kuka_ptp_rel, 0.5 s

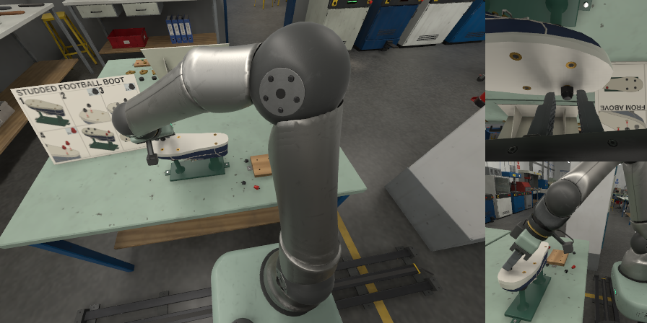R joints -11 19 41 109 -60 43 -101, 493 337 189, 60 6 -79, -15 99 -4, 26. Torso joints 448. Camera 6 138 632, 60 -10 -79, -16 -99 0

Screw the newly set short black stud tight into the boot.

PTP_REL {A1 6.09, A2 15.08, A3 9.27, A4 -22.03, A5 23.78, A6 26.04, A7 -39.29}
